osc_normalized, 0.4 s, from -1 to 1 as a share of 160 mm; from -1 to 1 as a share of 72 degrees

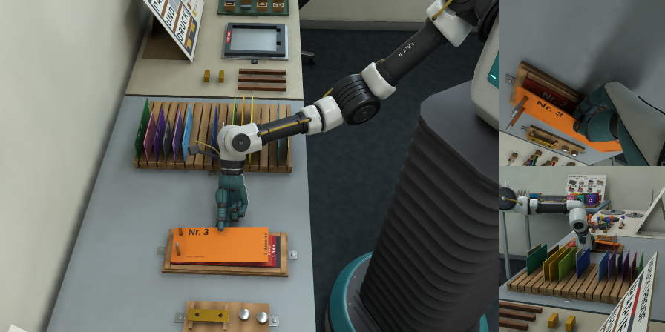R 607 -218 848, 55 80 -21, -16 -15 -98, 0, tips 14 40 125, 24 55 125, 6 54 125, -10 43 56, -22 42 51. Base. Camera 874 447 1853, -31 -60 -74, -89 46 0

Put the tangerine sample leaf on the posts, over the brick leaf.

[-0.011, -0.018, 0.005, -0.137, 0.079, 0.000, 0.78, 0.001, -0.066, 0.003, 0.003, 0.045, 0.002, 0.003, 0.050, 0.001, 0.000, 0.000, 0.000, 0.000, 0.000, 0.000, 0.000, 0.000, 0.000]
